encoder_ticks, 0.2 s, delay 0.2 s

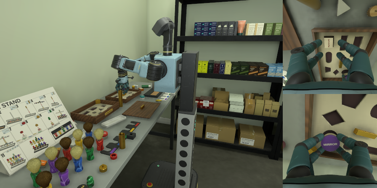R joints 96 49 -113 79 -82 73 106, 543 -316 55, 0 1 -100, -20 98 1, 27, tips 19 -21 131, 19 23 130, -19 23 130, -19 -21 130. L joints 99 -9 -110 65 -72 75 66, 463 -106 90, 0 0 -100, 100 -7 0, 36, tips 19 26 131, 19 -26 131, -19 -26 131, -19 26 131. Torso joints 701. Base. Camera -251 1261 553, 35 -89 -30, -93 -36 -1
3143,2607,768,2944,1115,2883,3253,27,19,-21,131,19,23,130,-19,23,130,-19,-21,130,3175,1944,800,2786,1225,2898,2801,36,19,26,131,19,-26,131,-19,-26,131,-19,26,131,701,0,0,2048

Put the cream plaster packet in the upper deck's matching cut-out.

3144,2607,768,2944,1115,2883,3253,12,18,-10,128,20,7,125,-18,7,125,-19,-6,125,3227,2085,822,2850,1239,2944,2704,23,19,21,131,19,-20,131,-19,-20,131,-19,21,131,701,0,0,2048
